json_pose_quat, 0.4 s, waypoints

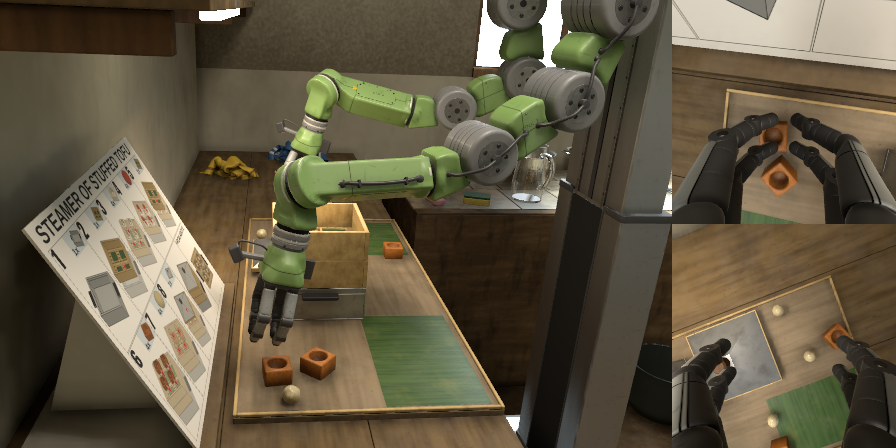R 573 -265 949, 28 -10 -96, -33 -94 0, 118, tips 18 -67 146, 18 67 147, -18 67 147, -18 -67 146. L 644 333 868, 24 12 -96, 12 -99 -10, 13, tips 18 14 147, 18 -14 146, -18 -14 146, -18 14 146. Base. Camera 643 1201 1369, -11 -93 -34, -99 11 4
{"right": {"position": [0.573, -0.265, 0.949], "rotation": [0.024, 0.974, -0.168, 0.147], "gripper": 0.118, "thumb": [0.018, -0.067, 0.146], "index": [0.018, 0.067, 0.147], "middle": [-0.018, 0.067, 0.147], "ring": [-0.018, -0.067, 0.146]}, "left": {"position": [0.644, 0.333, 0.868], "rotation": [0.055, -0.989, -0.053, -0.122], "gripper": 0.013, "thumb": [0.018, 0.014, 0.147], "index": [0.018, -0.014, 0.146], "middle": [-0.018, -0.014, 0.146], "ring": [-0.018, 0.014, 0.146]}, "base": [0.000, 0.000, 0.000]}

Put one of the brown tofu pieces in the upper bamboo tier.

{"right": {"position": [0.574, -0.278, 0.944], "rotation": [0.022, 0.978, -0.148, 0.149], "middle": [-0.018, 0.067, 0.146]}, "left": {"thumb": [0.019, 0.015, 0.147], "middle": [-0.018, -0.015, 0.147], "ring": [-0.018, 0.014, 0.147]}}
